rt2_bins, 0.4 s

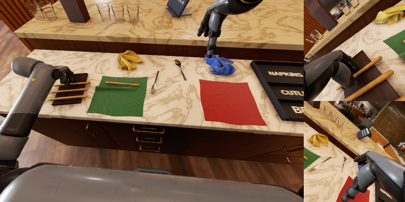R 504 -136 317, 0 0 -100, 100 0 0, 96, tips 17 -13 122, 29 106 123, 6 107 125, -18 107 121. L 544 491 34, 1 1 -100, -98 -19 -1, 26, tips 17 -26 123, 25 -68 125, 6 -68 125, -15 -69 121. Base. Head 5 56. Camera 121 6 529, 56 5 -83, 8 -100 0

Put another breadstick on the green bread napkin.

0 128 128 128 128 128 128 0 128 128 128 128 128 128 128 128 128 128 128 128 128 128 124 128 128 128 186 128 128 128 128 128 128 128 128 128 128 128 128 128 128 128 128 128
